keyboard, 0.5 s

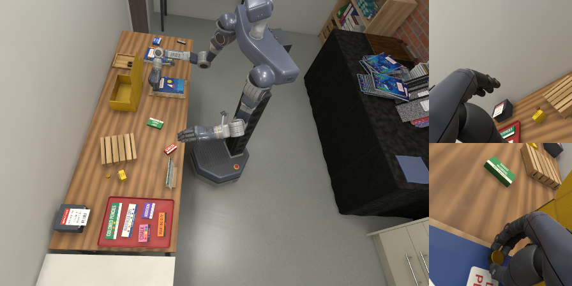R -215 1269 1195, 1 100 -1, -18 0 -98, 14, tips 13 32 124, 24 61 125, 6 61 124, -10 40 61, -21 41 55. L 21 993 625, -57 82 -6, 82 57 8, 96, tips 15 12 123, 21 -106 124, 4 -106 125, -13 -107 122, -28 -104 102. Base. Camera 1322, 12 85 52, 99 -14 0

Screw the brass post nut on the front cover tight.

R> f1 s1 i1 e47 x14 thumb 1 0 0 ring 0 0 -3 little 0 0 -3
